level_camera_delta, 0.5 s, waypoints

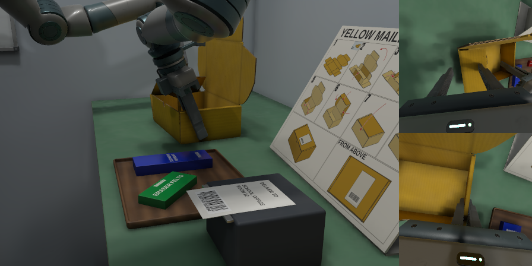R -1 267 899, 34 93 14, 37 0 -93, 9. L -55 186 1160, 23 90 -36, 35 -42 -83, 75. Base. Camera 290, 0 29 96, 100 1 0

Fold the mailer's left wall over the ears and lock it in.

R500500501500501500499 L516521454510499502492 B499500500
